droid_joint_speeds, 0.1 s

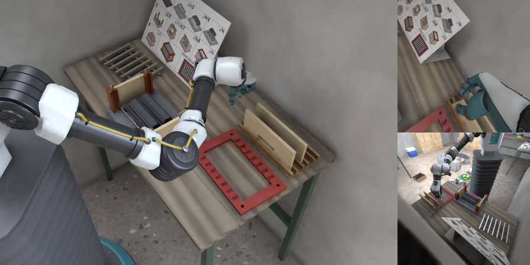R joints 7 53 87 43 -59 16, 465 -566 170, 0 0 -100, 96 -28 0, 23, tips 16 27 125, 24 66 125, 7 66 125, -10 40 66, -21 39 60. Torso joints 450. Base. Camera -472 -601 1071, 65 11 -76, 16 -99 0

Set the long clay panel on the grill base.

[0.29, 0.00, -0.72, -0.17, 0.14, 0.13, 0.76, 0.000, 0.000, 0.000, 0.000, 0.000, 0.000, 0.000, 0.000, 0.000, 0.000, 0.000, 0.000, 0.000, 0.000, 0.000, 0.000, 0.000, 0.000, 0.00]
